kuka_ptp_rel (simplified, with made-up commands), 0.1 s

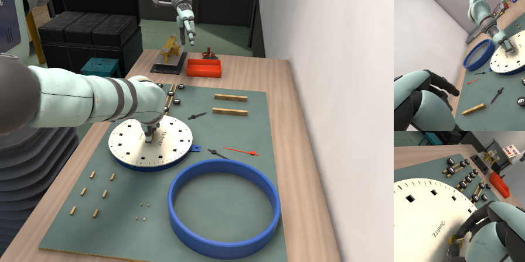R joints 94 43 -100 99 -76 31 138, 446 3 33, 0 2 -100, -3 100 2, 6, tips 15 25 90, 15 51 92, 5 38 53. L joints 64 96 -66 103 163 -47 -59, 491 310 171, 15 -27 -95, -45 84 -31, 48, tips 13 2 104, 13 -80 105, 5 -36 62. Torso joints 216. Base. Camera 622 -597 520, -8 79 -60, 99 12 3

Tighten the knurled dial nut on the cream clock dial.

R: GRIP(0.0)
R: SET_thumb({thumb_x -0.3, thumb_y -3.1, thumb_z 1.7})
R: SET_index({index_x -0.2, index_y 3.0, index_z 1.4})
